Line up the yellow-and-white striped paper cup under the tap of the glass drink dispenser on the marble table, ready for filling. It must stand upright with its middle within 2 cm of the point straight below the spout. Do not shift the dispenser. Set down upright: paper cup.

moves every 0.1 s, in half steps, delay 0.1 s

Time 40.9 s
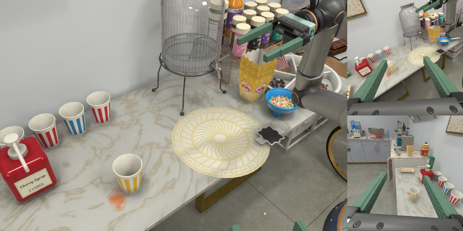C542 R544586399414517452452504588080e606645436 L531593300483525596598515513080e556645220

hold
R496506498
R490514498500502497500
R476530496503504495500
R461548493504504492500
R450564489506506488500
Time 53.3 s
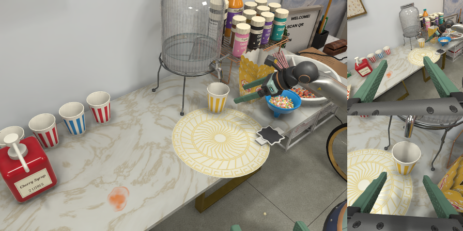C542 R562665460434565538550500587080e661656413 L531593300483525596598515513080e556645220

hold
hold
hold
hold
hold
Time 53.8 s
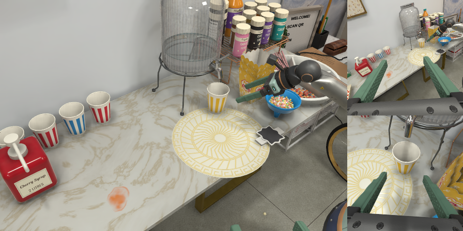C542 R562664460434565538550500587080e661656413 L531593300483525596598515513080e556645220

hold
hold
hold
hold
hold
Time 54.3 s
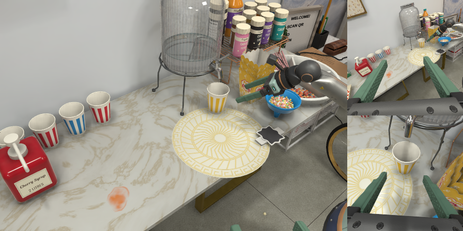C542 R562664460434565538550500587080e661656413 L531593300483525596598515513080e556645220

done
